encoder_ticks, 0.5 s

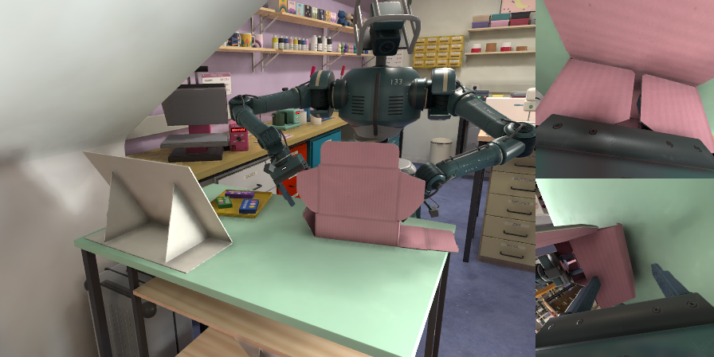R joints 77 58 -93 102 -72 57 -147, 446 -179 100, 0 54 -84, 1 -84 -54, 90. L joints 63 40 -90 95 93 -46 136, 441 53 18, 1 -59 -80, 100 2 0, 46. Torso joints 406. Base. Camera 1531 104 484, -90 -34 -28, -34 94 -2
2929,2713,987,3208,1227,2692,377,90,2766,2503,1028,3133,3102,1525,3599,46,406,0,0,2048

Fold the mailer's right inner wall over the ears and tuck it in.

2947,2611,952,3212,1116,2689,528,56,2755,2498,1027,3121,3109,1530,3583,46,405,0,0,2048
